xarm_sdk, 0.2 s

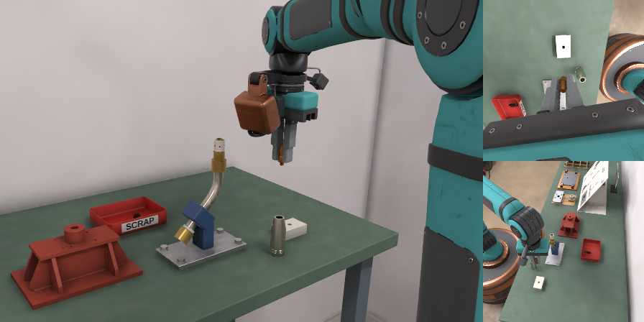R 603 -234 970, 0 0 -100, -96 -27 0, 13. Camera -84 340 1222, 78 -55 -29, -56 -82 3
arm.set_servo_cartesian([603.4, -233.7, 970.0, -179.9, -0.1, -74.4])
arm.set_gripper_position(98)

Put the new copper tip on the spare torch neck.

arm.set_servo_cartesian([615.9, -186.6, 1012.7, -180.0, -0.1, -54.9])
arm.set_gripper_position(0)
